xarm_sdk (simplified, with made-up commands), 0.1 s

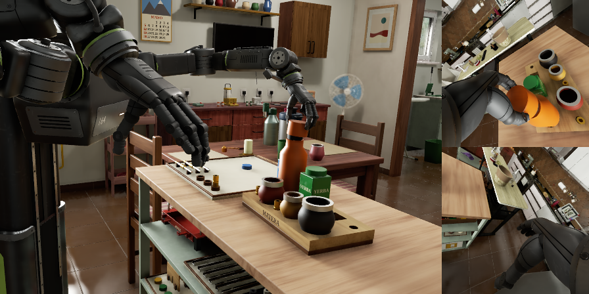R 355 -423 313, 2 1 -100, 98 -18 1, 81, tips 13 -17 100, 18 95 101, 3 95 102, -10 96 99, -24 93 82. L 579 273 258, -9 0 -100, -79 61 7, 52, tips 13 -9 104, 20 -74 105, 5 -73 105, -8 -35 47, -18 -35 43. Base. Camera 479 -873 426, -11 97 -21, 99 12 4
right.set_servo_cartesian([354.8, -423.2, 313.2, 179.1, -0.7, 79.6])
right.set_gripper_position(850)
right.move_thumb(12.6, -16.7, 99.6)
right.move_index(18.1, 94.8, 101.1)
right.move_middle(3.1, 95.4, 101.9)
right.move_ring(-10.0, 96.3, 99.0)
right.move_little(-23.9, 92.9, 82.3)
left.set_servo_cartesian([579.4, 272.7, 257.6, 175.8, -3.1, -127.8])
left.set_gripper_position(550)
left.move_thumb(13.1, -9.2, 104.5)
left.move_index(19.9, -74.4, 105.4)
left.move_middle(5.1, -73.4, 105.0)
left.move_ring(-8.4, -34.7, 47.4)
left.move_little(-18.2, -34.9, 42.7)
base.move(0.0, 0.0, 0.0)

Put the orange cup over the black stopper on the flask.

right.set_servo_cartesian([354.6, -423.3, 313.2, 179.1, -0.7, 79.6])
right.move_thumb(12.5, -16.9, 99.5)
right.move_index(17.9, 95.2, 100.4)
right.move_middle(3.2, 96.2, 102.0)
right.move_ring(-9.9, 95.4, 98.9)
right.move_little(-23.9, 93.0, 82.4)
left.set_servo_cartesian([579.5, 272.8, 249.8, 175.8, -3.2, -127.7])
left.set_gripper_position(396)
left.move_thumb(13.9, -26.0, 102.5)
left.move_index(18.8, -66.0, 105.4)
left.move_middle(5.1, -63.9, 103.9)
left.move_ring(-8.6, -34.9, 47.4)
left.move_little(-18.0, -34.9, 42.5)
base.move(0.3, 0.0, 0.0)
